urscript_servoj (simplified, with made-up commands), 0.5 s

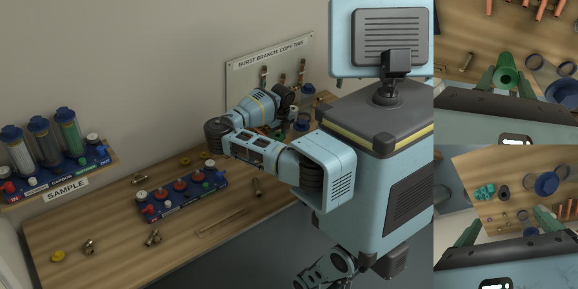R joints 108 65 -87 112 -82 98 -131, 402 -332 270, 0 1 -100, 0 100 1, 110. L joints 91 24 -87 109 82 -92 -95, 382 55 151, 1 0 -100, 0 -100 0, 47. Torso joints 510. Base. Camera -504 876 1190, 64 -39 -67, -54 -84 -2
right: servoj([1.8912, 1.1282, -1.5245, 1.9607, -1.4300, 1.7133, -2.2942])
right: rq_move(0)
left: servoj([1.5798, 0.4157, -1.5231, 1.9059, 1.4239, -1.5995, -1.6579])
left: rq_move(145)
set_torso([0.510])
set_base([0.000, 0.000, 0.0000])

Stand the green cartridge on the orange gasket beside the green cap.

left: servoj([1.6858, 0.6463, -1.4435, 1.9458, 1.5624, -1.6760, -1.7691])
left: rq_move(168)
